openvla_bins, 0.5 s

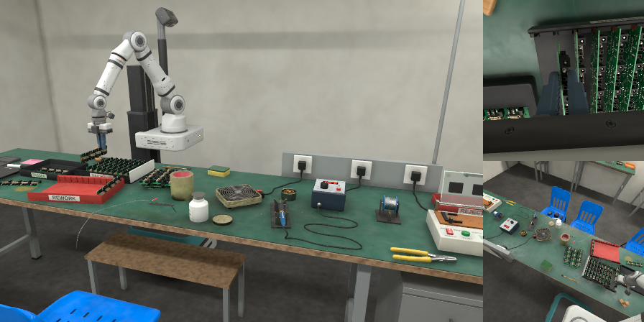R -707 -73 1756, -1 96 30, 95 9 -29, 8. Base. Camera 569, 0 -95 -30

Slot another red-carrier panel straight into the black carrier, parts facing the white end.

127 132 133 127 128 129 1 128 128 128
